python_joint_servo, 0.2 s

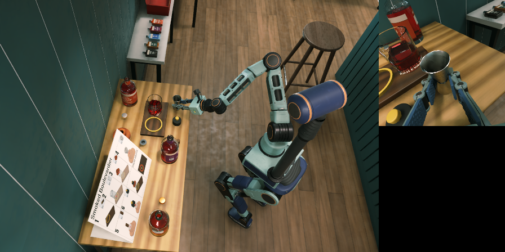R joints 44 59 83 134 43 -61 103, 579 171 891, 83 18 -53, 22 -98 1, 26. Torso joints 226. Base. Camera -99 1011 2330, 31 -45 -84, -75 -65 7
arm.servo_j([0.776, 1.031, 1.442, 2.335, 0.753, -1.061, 1.802])
arm.gripper.move(0.026)
torso.move(0.226)
base.move(0.000, 0.000, 0.000)

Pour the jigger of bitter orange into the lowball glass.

arm.servo_j([0.779, 1.032, 1.441, 2.337, 0.749, -1.061, 1.803])
arm.gripper.move(0.066)
